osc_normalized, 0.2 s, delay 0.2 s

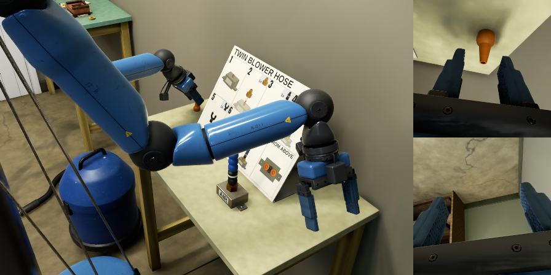R 569 -431 184, 4 -46 -89, 100 7 0, 94. L 566 366 53, 54 15 -83, -28 96 0, 44. Camera 118 -890 779, 30 77 -56, 93 -37 -1

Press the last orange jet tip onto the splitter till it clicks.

[0.000, 0.000, 0.000, 0.000, 0.000, 0.000, -1.00, 0.008, 0.001, -0.017, -0.003, 0.004, -0.004, 0.05]
